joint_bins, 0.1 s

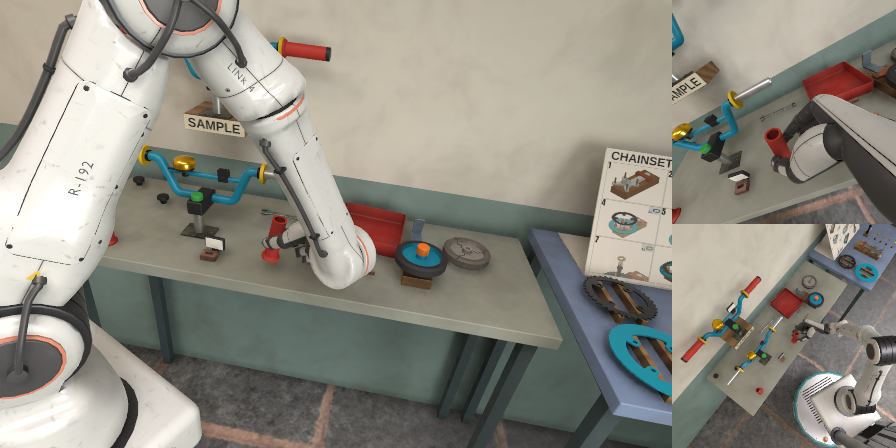R joints 24 23 130 70 68 -91, 546 66 882, -5 85 -52, 99 -1 -11, 11, tips 21 43 176, 22 90 178, 9 62 94, -14 58 83, -31 58 76. Torso joints 463. Base. Camera -29 -403 1377, 74 42 -52, 54 -83 10

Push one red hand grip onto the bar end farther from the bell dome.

129 131 124 126 132 143 0 128 128 128 128 128 128 128 128 128 128 128 128 128 128 128 128 128 128 128
